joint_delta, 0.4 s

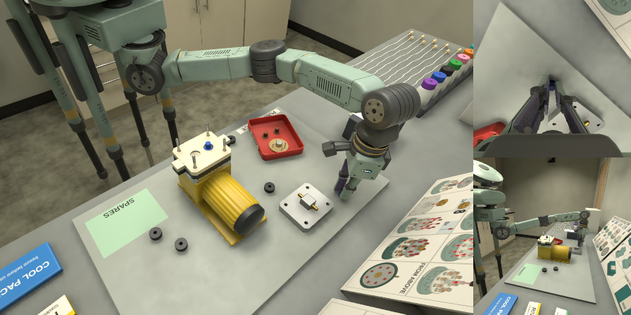R joints -30 101 81 58 84 103 124, 867 3 35, 0 0 -100, 43 -90 0, 10. Torso joints 600. Base. Camera 879 -473 574, -38 56 -74, 81 58 2

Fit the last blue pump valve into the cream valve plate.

R500518489503489518517497 B500500500
